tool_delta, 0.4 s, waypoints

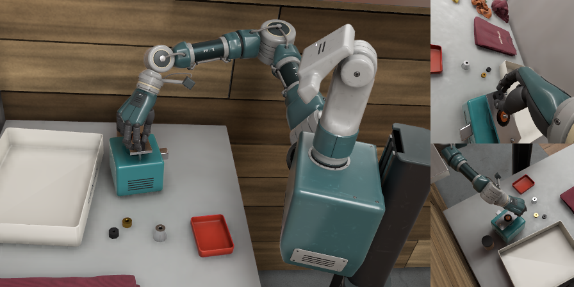R -115 782 1032, 0 100 -2, -46 -2 -89, 23, tips 15 24 124, 24 61 125, 6 63 125, -9 40 66, -21 39 59. Base. Camera 953, 6 59 80, 99 -11 0

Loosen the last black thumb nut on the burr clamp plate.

R500499499500500500481t502518496i498489497m499491498r500500497l501500497 B500500500
